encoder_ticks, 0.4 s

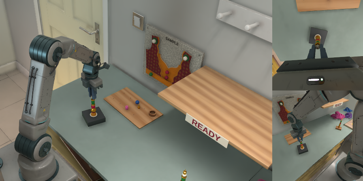R joints -17 16 5 115 -2 49 22, 465 153 1018, 1 0 -100, 0 -100 0, 15. Torso joints 534. Base. Camera -308 -917 2101, 56 55 -62, 73 -68 4
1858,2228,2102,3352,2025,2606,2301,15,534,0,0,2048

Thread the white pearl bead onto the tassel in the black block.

1857,2237,2101,3359,2024,2590,2302,0,534,0,0,2048
